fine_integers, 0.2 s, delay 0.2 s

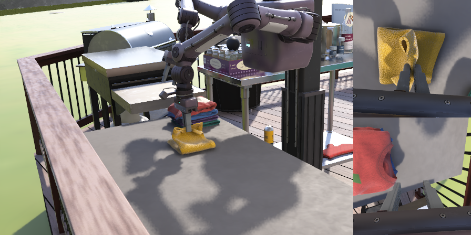R 441 -205 1001, 42 0 -91, 91 0 42, 40. L 488 73 873, -1 5 -100, 0 -100 -5, 7. Base. Camera 1063 1408 1375, -35 -89 -30, -92 39 -7
44068,-20509,100053,19826,19794,4404,4030,48840,7260,87270,-30910,-42,80,739,0,0,0

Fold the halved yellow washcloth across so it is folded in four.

44073,-20549,100038,19820,19795,4395,4031,48838,6215,86382,-29685,-36,0,708,-4,14,-5
